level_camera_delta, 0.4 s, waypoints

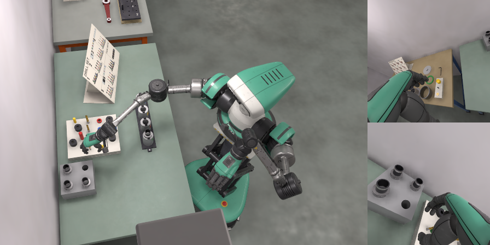R -351 1673 830, 0 100 0, -100 0 -9, 46, tips 15 16 124, 24 78 126, 6 78 125, -10 40 66, -21 39 60. L 241 1293 556, 0 100 0, 71 0 70, 96, tips 15 12 123, 21 -106 124, 4 -106 125, -13 -107 122, -28 -104 102. Base. Camera 1834, 7 85 52, 100 -8 0

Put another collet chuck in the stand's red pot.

R498502498500500500501t500500500r500500499l501500499 L498501497500500500500 B554501552
